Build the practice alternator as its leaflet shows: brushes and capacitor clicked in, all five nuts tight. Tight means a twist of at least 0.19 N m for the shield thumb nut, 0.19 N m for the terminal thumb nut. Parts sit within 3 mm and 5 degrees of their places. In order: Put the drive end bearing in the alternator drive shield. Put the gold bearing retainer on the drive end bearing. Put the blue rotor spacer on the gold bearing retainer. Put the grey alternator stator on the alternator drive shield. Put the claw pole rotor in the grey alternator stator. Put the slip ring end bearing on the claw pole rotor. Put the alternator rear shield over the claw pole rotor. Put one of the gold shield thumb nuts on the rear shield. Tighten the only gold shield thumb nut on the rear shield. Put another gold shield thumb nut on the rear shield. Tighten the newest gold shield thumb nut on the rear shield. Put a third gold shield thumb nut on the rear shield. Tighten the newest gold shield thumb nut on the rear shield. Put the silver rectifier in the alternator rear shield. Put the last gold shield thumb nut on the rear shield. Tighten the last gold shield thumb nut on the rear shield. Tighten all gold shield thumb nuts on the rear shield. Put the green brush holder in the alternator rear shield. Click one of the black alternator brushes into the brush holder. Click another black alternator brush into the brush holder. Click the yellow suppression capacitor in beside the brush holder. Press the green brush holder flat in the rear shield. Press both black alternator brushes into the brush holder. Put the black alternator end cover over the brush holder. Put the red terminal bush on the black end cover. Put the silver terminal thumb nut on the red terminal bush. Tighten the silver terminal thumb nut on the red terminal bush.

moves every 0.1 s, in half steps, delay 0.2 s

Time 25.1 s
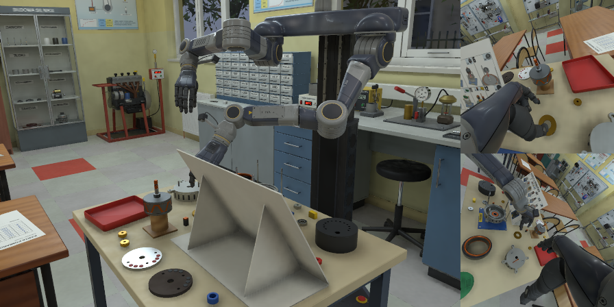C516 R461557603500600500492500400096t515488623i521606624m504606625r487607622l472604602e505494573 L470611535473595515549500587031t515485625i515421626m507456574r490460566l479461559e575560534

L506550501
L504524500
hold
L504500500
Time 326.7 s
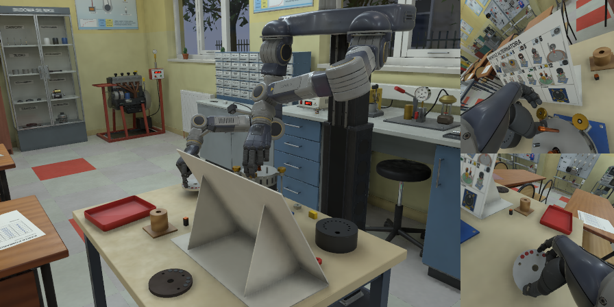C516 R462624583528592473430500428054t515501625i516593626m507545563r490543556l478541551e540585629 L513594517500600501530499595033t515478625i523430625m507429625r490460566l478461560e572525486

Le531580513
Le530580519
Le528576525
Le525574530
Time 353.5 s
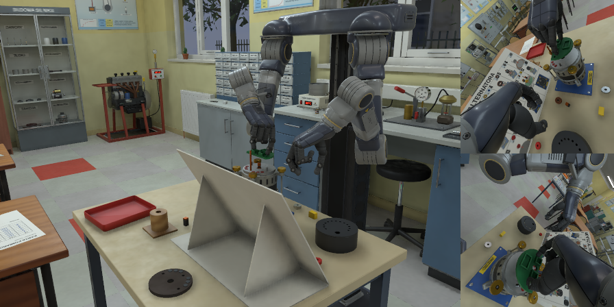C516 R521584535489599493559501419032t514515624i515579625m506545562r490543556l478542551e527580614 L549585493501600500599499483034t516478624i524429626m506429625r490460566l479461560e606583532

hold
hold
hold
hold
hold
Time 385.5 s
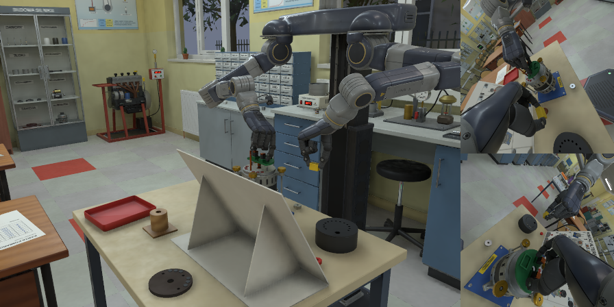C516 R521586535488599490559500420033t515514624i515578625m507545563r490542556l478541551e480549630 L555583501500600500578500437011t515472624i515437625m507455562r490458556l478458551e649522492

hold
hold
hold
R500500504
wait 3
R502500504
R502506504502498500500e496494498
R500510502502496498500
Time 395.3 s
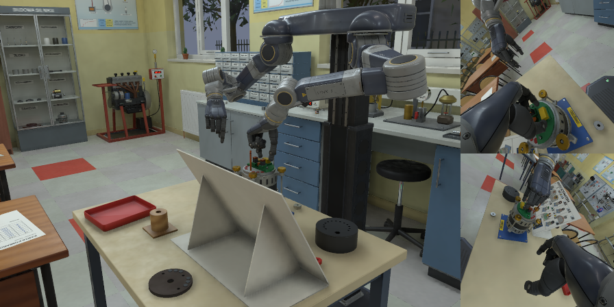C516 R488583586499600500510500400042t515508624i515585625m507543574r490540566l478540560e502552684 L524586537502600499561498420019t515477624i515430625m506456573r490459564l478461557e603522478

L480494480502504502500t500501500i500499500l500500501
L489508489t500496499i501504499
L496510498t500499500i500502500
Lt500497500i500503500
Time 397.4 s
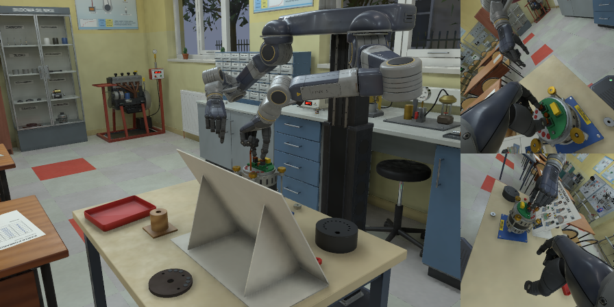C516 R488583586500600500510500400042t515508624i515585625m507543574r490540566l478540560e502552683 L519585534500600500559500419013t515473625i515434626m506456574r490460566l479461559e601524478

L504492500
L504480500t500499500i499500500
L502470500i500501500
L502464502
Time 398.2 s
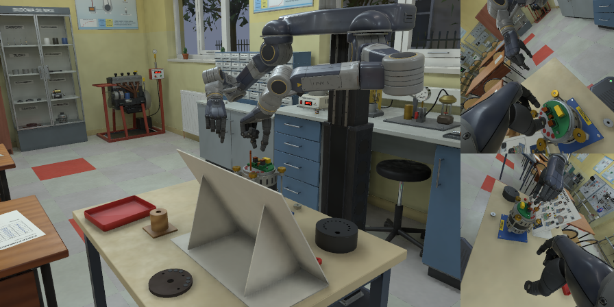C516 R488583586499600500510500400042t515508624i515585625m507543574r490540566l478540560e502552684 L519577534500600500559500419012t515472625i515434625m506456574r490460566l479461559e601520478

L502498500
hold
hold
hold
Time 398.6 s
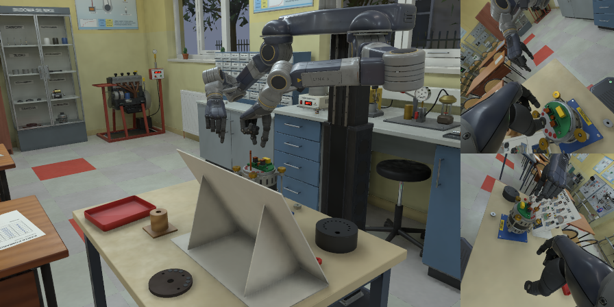C516 R488583586499600500510500400042t515508624i515585625m507543574r490540566l478540560e502552684 L519575534500600500559500419012t515472625i515434625m506456574r490460566l479461559e601519478

B499502499
B496509497
B491520493
B486531489
B482540486
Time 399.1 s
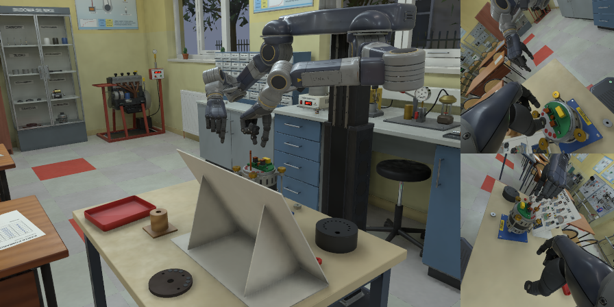C516 R489583586500600500509500400042t515508624i515585625m507543574r490540566l478540560e507552682 L520575534500600500558500419012t515472625i515434625m506456574r490460566l479461559e604519475

B479547484
B476553482
B475557480
B474559479
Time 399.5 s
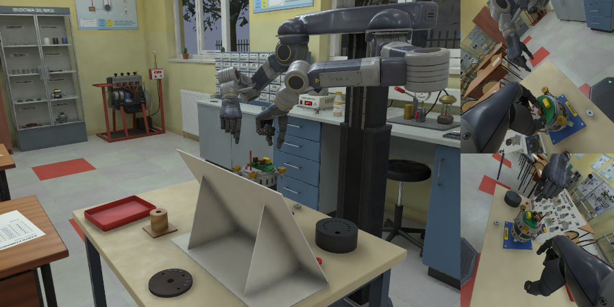C516 R507583579499600500505500400042t515508624i515585625m507543574r490540566l478540560e529552675 L535575526500600500555500416012t515472625i515434625m506456574r490460566l479461559e617519464

B474560479
B474558480
B476555481
B478549483
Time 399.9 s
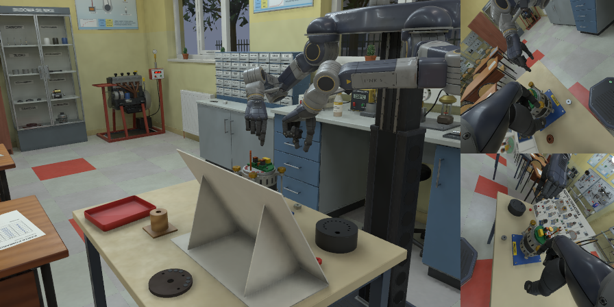C516 R526583571499600500499500400042t515508624i515585625m507543574r490540566l478540560e551552667 L552575517500600500550500413012t515472625i515434625m506456574r490460566l479461559e628519452

B481542485
B485534488
B490524492
B494514495
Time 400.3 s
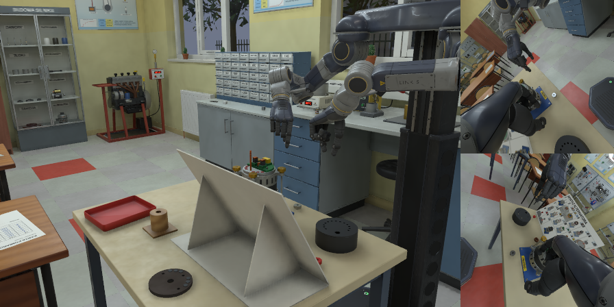C516 R547583561499600500493500400042t515508624i515585625m507543574r490540566l478540560e578552655 L569575505500600501545501411012t515472625i515434625m506456574r490460566l479461559e642519435

hold
hold
hold
hold
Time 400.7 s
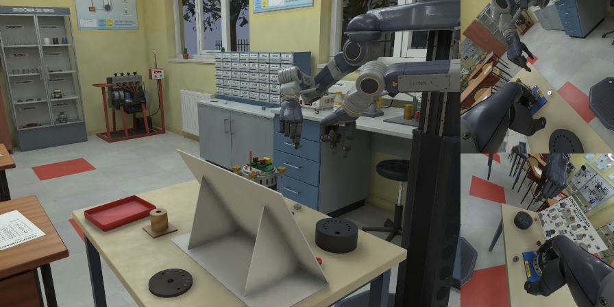C516 R551583559499600500492500400042t515508624i515585625m507543574r490540566l478540560e582552653 L572575502500600500544501410012t515472625i515434625m506456574r490460566l479461559e643519433

hold
hold
hold
hold
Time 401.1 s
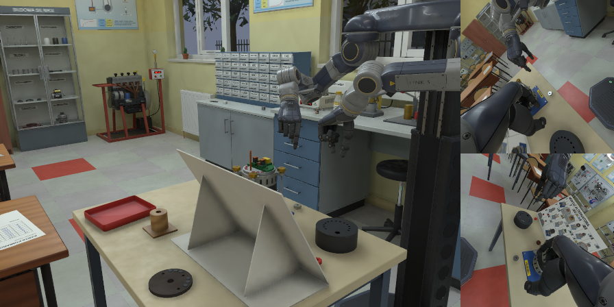C516 R551583560499600500492500400042t515508624i515585625m507543574r490540566l478540560e582552653 L572575503500600500544500410012t515472625i515434625m506456574r490460566l479461559e643519433

hold
R503506484496508498500t500504500i500495500 L503506492504488502500t500507500i500493500
R507512462492516495500 L508516481508472505500t500512500i500488500
R511520441489526491500t500504500i500495500 L511526467512458505500
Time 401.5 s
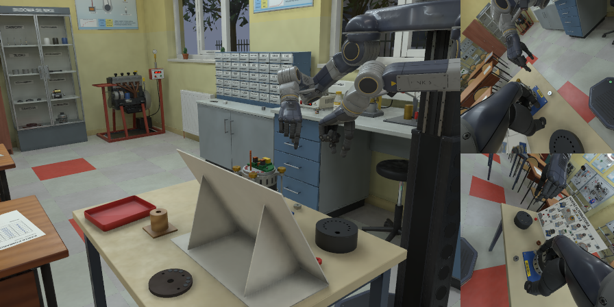C516 R551583559500600500491500400041t515508624i515585625m507543574r490540566l478540560e582553652 L572575503500600501545501410012t515472625i515434625m506456574r490460566l479461559e645519433

R511528423487534489500t500504500i500496500 L512532457514446505500e579518495
R512532413485538485500 L512538453518438506500e586518499
R512534409483540482500t500503500 L512540451520436504500
R510536407485542483500t500504500i500495500r500501499l501500499 L512540451522436502500
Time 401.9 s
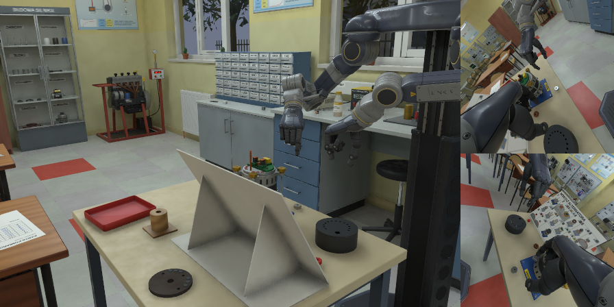C516 R553588544506599490470493405033t515513624i515579626m507543574r490540566l478540560e582562643 L574581495494599509572510432029t515483625i515422625m506456574r490460566l479461559e662524432

R510536407486542481500t500501500i499500500r500501500l501500500 L512540453522436500500
R510534407486540479500i500501500 L512540453522436498500
R510536407488540479500 L510538451524436496500
R510538409490540477500 L510540451527436494500
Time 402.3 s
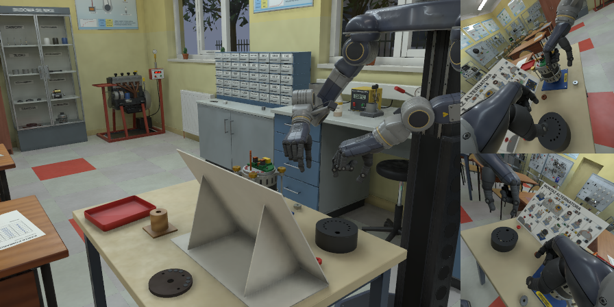C516 R555595526515596478445490417028t515516624i515575626m507543574r490540566l479540559e585572630 L575589486488597519594518470029t515484625i515422625m506456574r490460566l479461559e675530435

R511540415490538477500e502516430 L512542451527438490500
R508548434492530481500e498508450 L510542453527440488500
R504554456495520488500 L510542455527442488500
R502552478497510494500 L509550467521454490500
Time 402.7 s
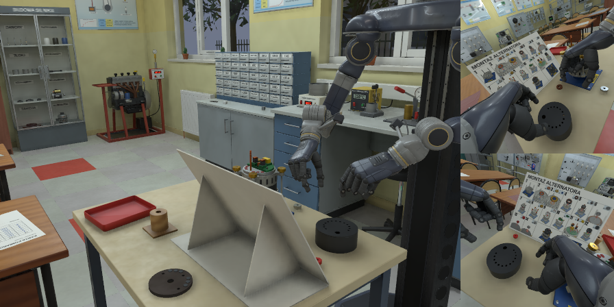C516 R557603505524591465422496437030t515515624i515578626m507543574r490540566l479540560e588579613 L577598476480593531597514520029t515484625i515422625m506456574r490460566l479461559e689548447

R501544494498504498500 L506558476515470493500
R500526502 L503556488508484497500
R500508502 L502544498502494498500
L502524502
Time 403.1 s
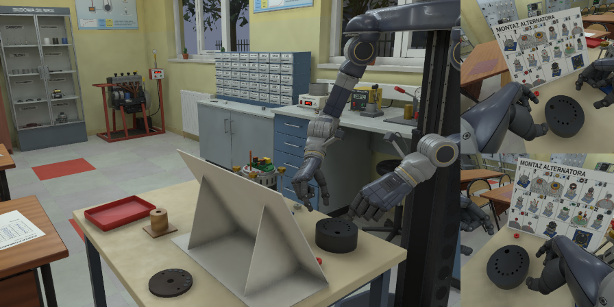C516 R558615499526588461417500444030t515515624i515578626m507543574r490540566l479540560e590581608 L578611467474588539584501554029t515484625i515422625m506456574r490460566l479461559e693562461

hold
hold
L502498502
hold
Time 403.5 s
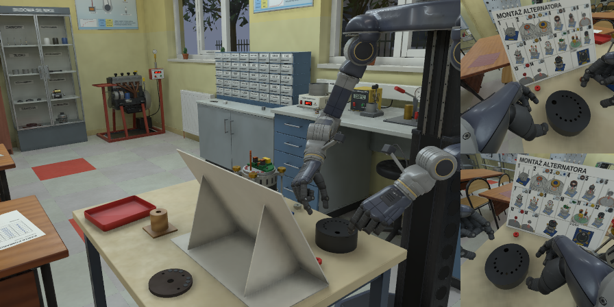C516 R558615498526588461417500445030t515515624i515578626m507543574r490540566l479540560e590581608 L578615467474588539583500555029t515484625i515422625m506456574r490460566l479461559e692563462

hold
hold
R500498504
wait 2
R502498502
hold
R504506496 L497506506
R509522489 L493522513
R509534487500502500500 L491536515
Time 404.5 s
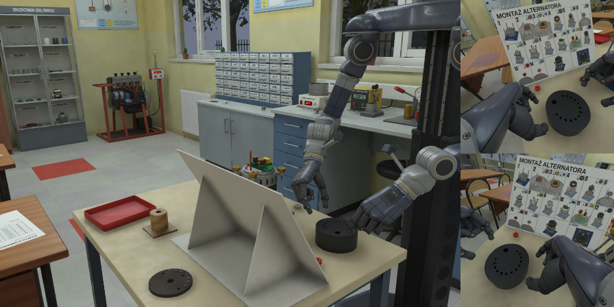C516 R558615499526588461417500445030t515515624i515578626m507543574r490540566l479540560e590581609 L578615467474588539584500555029t515484625i515422625m506456574r490460566l479461559e692563462

R505542492 L495542510
R504540498 L497538506
R506530499 L497528508
R506518495 L495516512500500500500
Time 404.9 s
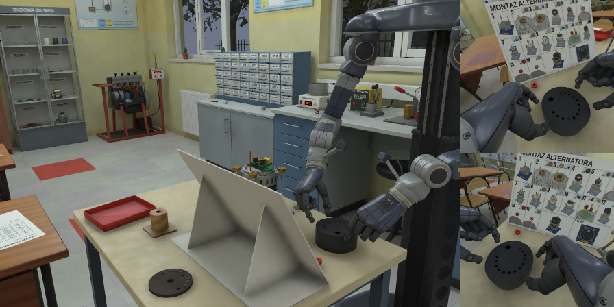C516 R559622496526588461416500445030t515515624i515578626m507543574r490540566l479540560e591581607 L577622469474588539584500555029t515484625i515422625m506456574r490460566l479461559e690566464

R509506489 L493504515
R511500485 L490498517
R513498485 L490498519
R515498487t502501500 L490498521i500501500
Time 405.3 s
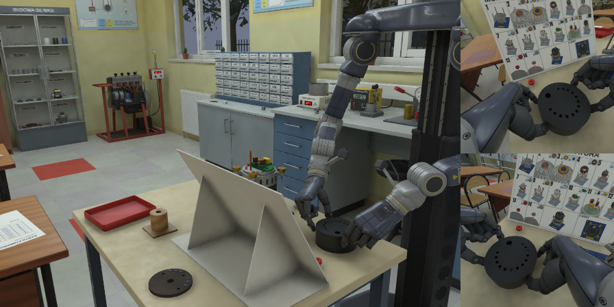C516 R560627494526588461416500445031t514515624i515578625m507543574r490540566l479540560e591581605 L575627471474589539584500555030t514484624i515422625m506456574r490460566l479461559e688568466

R513498489t504502500 Lt505499500
Rt506507500i502493500m500500499r500500499l500500499
R513496493t507512499i503488499m500500497r500500497l500500497 L494496518t507498500i502503500
R512490495t508518498i503482497 L494490518t506496500i502504500
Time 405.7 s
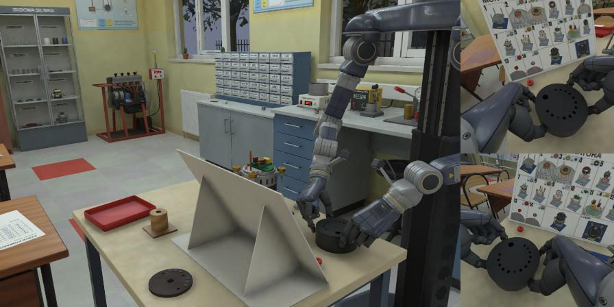C516 R561626493525589461416500446033t509514624i513580625m507543574r490540566l479540560e590581604 L575626472475589538583500556032t510485624i513420625m506456574r490460566l479461559e688569467

R512482495m500500497r500500497l501500497 L495482516t505491500i502509500m500500498r500500498l500500498
R512476495t508516498i503485498m500500497r500500497e490496499 L495476516t505487499i502513499m501500497r500500497
R512474495t508514499i503488499m500500497l501500498 L495474516i503513499m501500497l501500497
R513474493t508512499i503489499m500500497r500500497l500500498 L495472516t506490499i503511499m500500497r500500497
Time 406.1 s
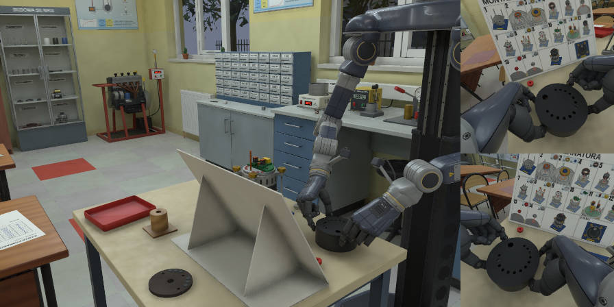C516 R561625493525589461416500446031t509515624i513579625m507543571r490540563l479540557e590581604 L575625472475589538583500556032t510485624i513421625m506456573r490459565l479461559e688569467

R513476493t508511499i503490499m500500497l500500498 L495474516t506492500i502508500m500500497r500500497l501499498
R513482493t508510500m500500497r500501497l500500498 L495482516t506494500i502506500m500500497l500500498
R512490495i502491500m500500497l500501498 L494490518t506496500i502505500m500500497r500500497l500500498
Ri502490500m500501498r500501498 Lr499499498l500499498
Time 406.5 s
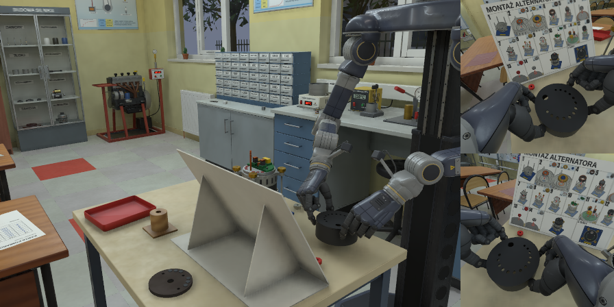C516 R561620493525589461416500446032t510515624i513579625m507544567r490540560l479540554e588580604 L575620472475589538583500556030t509484624i513421625m506456569r490460561l479460556e688569467

Rt508511499m500501498l500501499 Lt506497500m500501500r499499500l500499500
Ri503489499r500501499l500501499 Lt506496500m500500501
R511488493m500501499 L497486516t506494500i502507499r500499500
R510470495t508510500i502490499r499501499 L497468516t506493500i502508499m500499499l500500499
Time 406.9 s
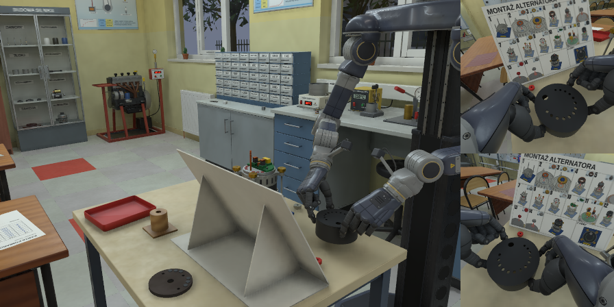C516 R561619493525589461416500446032t510515624i513580625m507545563r490541557l478541552e588580604 L575619472475589538583500556031t509484624i513420625m506456567r490459560l478459554e688569467

R512448495 L495448516t506492500r500499498
R510434495r499501499 L495434516i502509500m500500498l500500498
R510426495t508510499e466486493 L497424516m500500498r500499498e494488479
R510420497e461482491 L497420516t506493500i502508500e490486475
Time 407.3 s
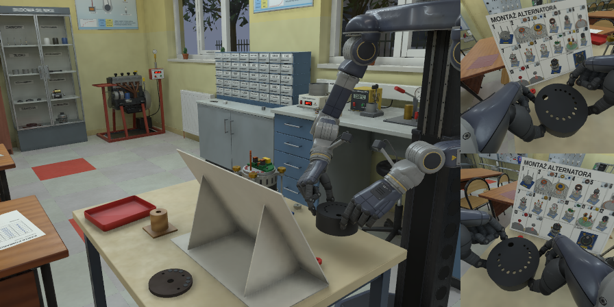C516 R561610493525589461416500446033t510514624i513579625m507545563r490542556l478542551e586580603 L575610472475589538583500556031t509484624i513420625m506456566r490458558l478459553e689567465

R512418497i502491499e461480487 L497418514t506494500i502507500
R512416497e461478483 L497416514t506495500
R510416497e458476480 L497416514t506496500i502506500m500500501r500501501l501500501
R510418497e456474476 L499416514m500500502r500501502
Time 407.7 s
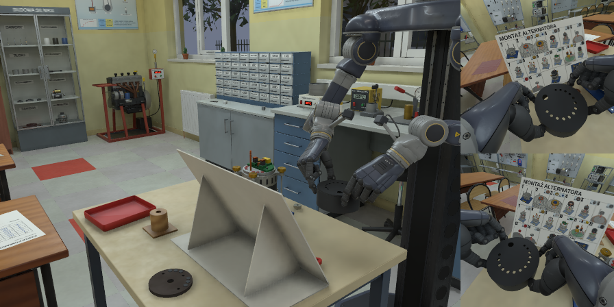C516 R561593493525589461416500446033t510515624i513580625m507545563r489543556l478542551e578575601 L574593472474589538583500556031t509484624i513420625m506456564r490457557l478459552e687564460

R508418499t508511499i502489499e458472476 L497418516i502505499l501500502
R506418503498500498500e460468476 L492418517504504502500m500500502r500500502
R499422512498504498500e462468481 L484422523504508502500i502506500r500500501
R492430521500508500500 L475428532502512500500t506493500i502508500
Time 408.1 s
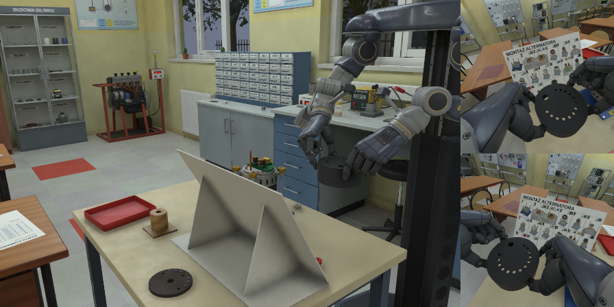C516 R560576493525589461416500446033t511515624i513580625m507545563r489543556l478542551e569570597 L574576472474589539583500555031t509484624i513420625m506456567r490458560l479459554e682559452

R481442532502512500500 L462440543504516500500t506491500i502510500m500500498r500500498l500500499
R472454544502516498500 L449454552504520502500t506492500m500500497l500500498
R465470553500520498500t507510500i502490500 L441470559504524502500t506493500i502509500r500499497e416470473
R461486559500522500500 L434482567504526502500t506495500i502507500e413474480
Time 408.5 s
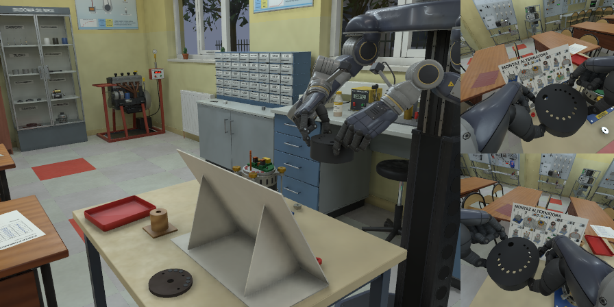C516 R555563501521589460411501455033t511515624i513579625m507545563r489543556l478542551e564565597 L567563478479588542589499546030t509483624i513420625m506456565r490458559l479459553e668552443

R459496561500524500500 L432492570504526502500t506496500i502506500m500500501r499500500e412480492
R459498561500526498500i502491499 L432496570502528502500t506497500i502505499m500500502r500501502l500500501e410482500
R459498559500526500500t508509499i502493499m500500501 L431496572502528502500m500500503l500500502e411482504
R457500558500524500500t508508500i502494500r500500501l500500501 L431496572502528502500r500501502e409480512
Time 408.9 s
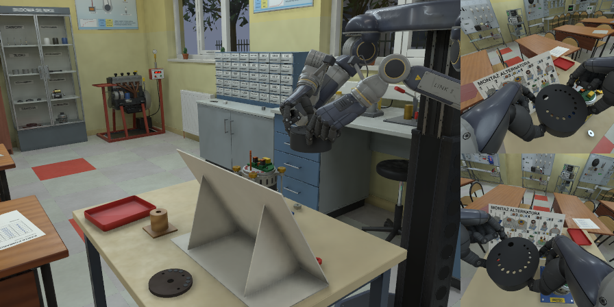C516 R545561514514589457404501472033t510514624i513579625m507545563r489543556l478542551e566567603 L552562490487588546596499529031t509483624i513420625m506456565r490458558l478459552e650547441

R457502558500524500500m500499502 L433496574502528502500t506494500i502509500r500500501e410480518
R457502560498524498500t509510499i502492499 L433496576500528502500t506492500i503511500m500500498r500499499l501500499e409478526
R457500558498526498500t509511499i502491499m500499500 L435494579500528502500t506491500i503512500m500500497r500499498l500499498e409474532
R457498558498526500500i502492499m500500499r500500499l501500499 L435494581500526500500i503511499r500499497
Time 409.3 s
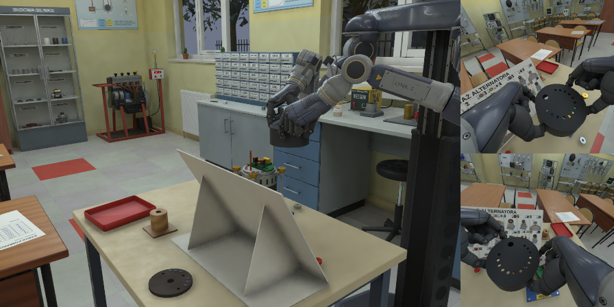C516 R534562528506589455400502490033t510513624i513579625m507544564r490543557l478542552e570569610 L537561502496588548599499510030t510483624i513419625m506456567r490458559l478459554e631542444

R459504555496524500500 L437498579500526500500t506493499i503510499m500500498l500499498
R462512549496522500500t509512499m500501499r500501499e520508522 L443504573500524502500t506495500i503509500
R468524539498518500500 L456518564500520502500t505496500i502507500m500499500l501501500
R477538528498514500500 L469534554500516500500m500500501r500500501l501501501
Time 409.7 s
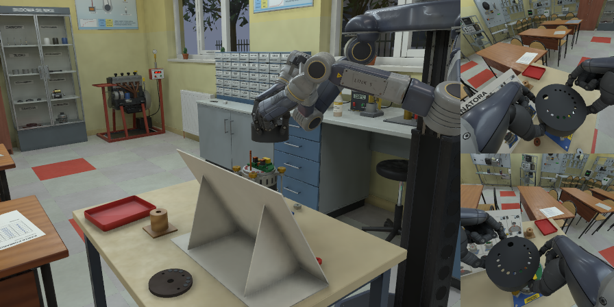C516 R524563541498588453400503509033t510513624i514579625m507545563r490543556l478542551e574571615 L523561515505589546600498493030t510482624i513419625m506456564r490457557l478458551e614537453

R487548513498508500500 L482548541500512500500t506495500i503509500
R494554501498504500500 L495556530502508502500t506494500i503511500
R500552496498502502500t511511500 L504554522m500500499e499524516
R505542490 L506542519502504500500i503511499r499500499l500499499
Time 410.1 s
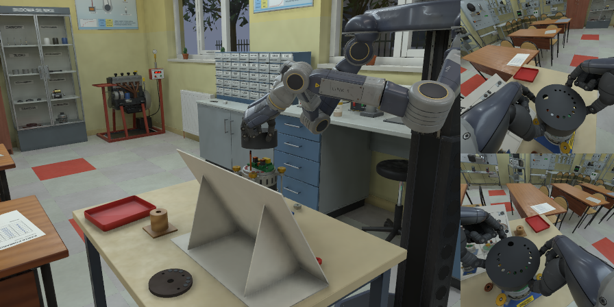C516 R520573546496588453401504516033t509514624i513579625m507545563r490543556l478542551e584577616 L517571521508589544599498486030t510482624i513418625m506456565r490458558l479459552e609539460

R505526490 L508526519
L508512519
hold
Lt505495500i502509500
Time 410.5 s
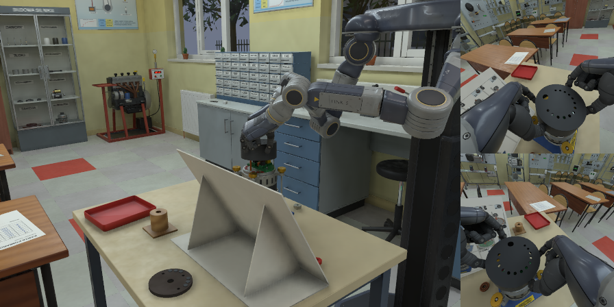C516 R520580546495588453401503517034t509513624i513579625m507545563r490543556l478542551e590579616 L517577521508589544599499485030t510482624i513419625m506455564r490458557l478458552e609541461

Lt505496500i502508500m500500501r500500501l500501501
R505500488502500500500 L509504517506504499500
R505504488506502499500 L509514515510506499500m500500502
R505508486510502499500 L509520515514506499500t506495500i503509500m500500501
R507508487510502499500 L507520515514506499500i503510500l501500500
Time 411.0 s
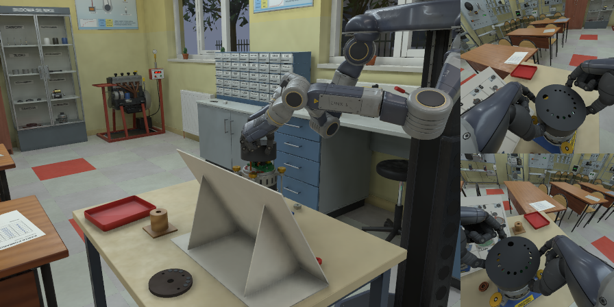C516 R520580546495589456402503518034t509513624i514579625m507545563r490543556l478542551e589579615 L517579521509588547599499485030t510482624i513419625m506455565r490458558l478459552e610543461

R507504489508502499500 L509514515512506499500t506494500m500500499
L509506517r500500499
hold
Lm500500499l500500499
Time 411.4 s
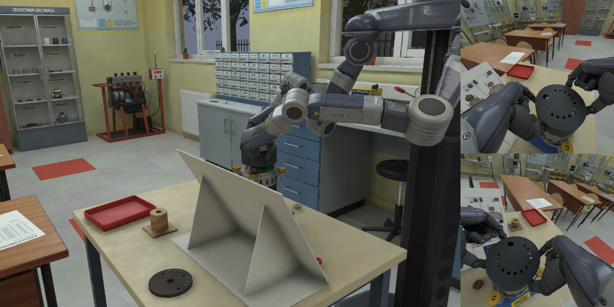C516 R520582546495592462402503519033t509513624i513579625m507545563r490543556l478542551e587578615 L517582521510585552599499483030t510482624i513419625m506455565r490458558l478459552e611546462

R503500490
R503502490 L508500519
R503506490498498502500 L508504519t506495500
R503508492 L510508519
R505510492 L510508519m500500501l501500501
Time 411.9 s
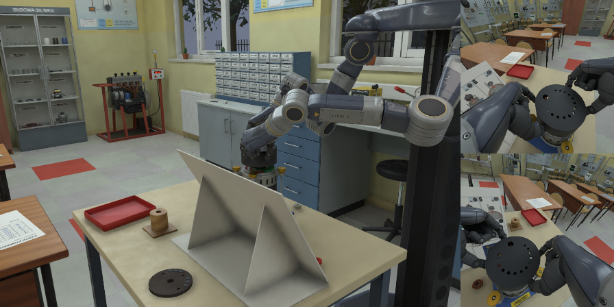C516 R520582546495592462402503519034t509513624i513579625m507545563r490543556l478542551e586578615 L517582521510585552599499483030t510482624i513419625m506455564r490458557l478459552e611547462

R505510490 L510510519
R503510490e500500502 L508510519
R503510490e498500504 L508510519
R503510490 L508510519
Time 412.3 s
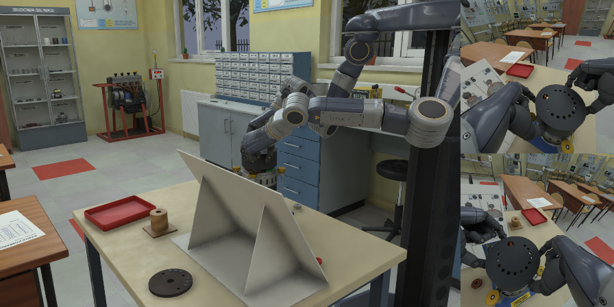C516 R520585546495592462402503519034t509513624i513578625m507545563r490543556l478542551e589579615 L517585521510585552599499483030t510482624i513419625m506455565r490458557l479459552e612548463

R503510490 L508510519
R503510490 L508510519
R503510490 L510510519
R505508490 L510510519
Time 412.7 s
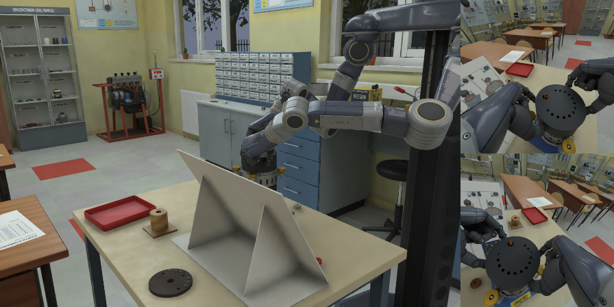C516 R520588546495592462402503519034t509513624i513579625m507545563r490543556l478542551e591580615 L517587521510585552599499483030t510482624i513419625m506455565r490458557l479459552e612549464

R505508490 L508508519
hold
hold
R503500494 L509500515
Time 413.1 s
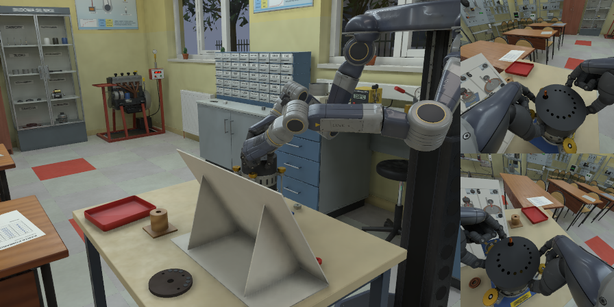C516 R520589546495592462402503519034t509513624i514578625m507545563r490543556l478542551e592580615 L517589521509585552599499483030t510482624i513419625m506455565r490458557l479459552e612550464

R504500498 L509500511
R504500502 L507500507
R504500504 L506498503
R505498508i500494500 L504498496
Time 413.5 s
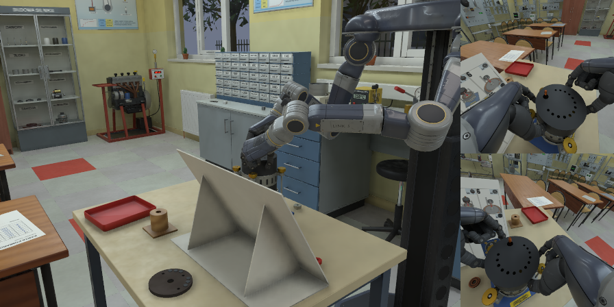C516 R520589547495592461402503519032t512514624i514577625m507545563r490543556l478542551e594581615 L517589521510584553598499483030t511482624i514419625m506455565r490458557l479459552e612550464

R505496512t503506499i501497500 L505494492t503497500i502507500e497490494
R505486514t501503500m500499501r500499501l500499501 L503486490t501497500i501506500m500500501r500500501l500500501e497486492
R505476514t500495501i500506501m500499508r500498507l501498506 L503476488t500501500i500502500m500501502r500501503l500501502e497488494
R503464512t500494501 L503464490t500506500i500496500m500500506r500501505l500501504
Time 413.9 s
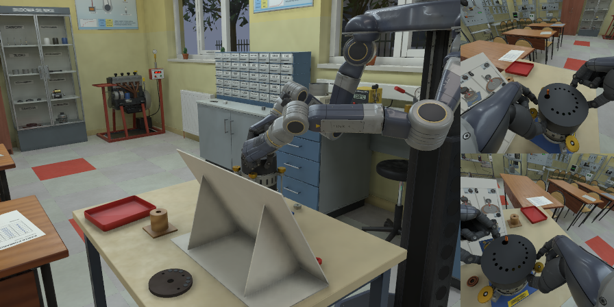C516 R521589549495592461402503518022t515521624i515572625m507545563r490543556l478542551e596581615 L517589519510584553598499482024t515479624i515425626m506455565r490458557l479459552e612549463

R503466508m500500506r500499505l500499504 L501464492t500506500i500495500m500500506
R504482504t500498500m499500505r500500502l500500502 L500480496i500497500m500500506
Rr500500502l500500502 Lm500500504r500500502l500500502
R502498500m500500502r500500502 Lr500500502
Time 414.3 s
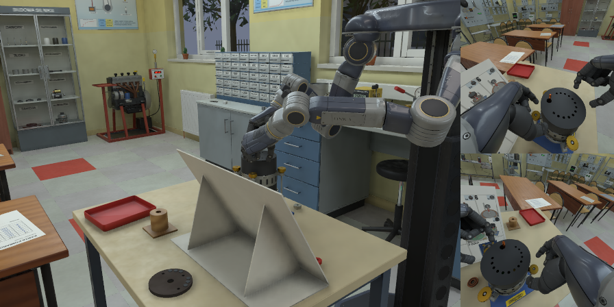C516 R521582551495592461402502519030t515516625i515577626m506544572r490541563l478540557e592580616 L517582517511584553598499482029t515484624i515422625m506456572r490459562l478460556e612546462

L504498500m500500501r500500502
Rr500499501l500500501 Lr500500502l501500501
Ll501500501
R502502500498498500500 L504502500498498500500r500501501
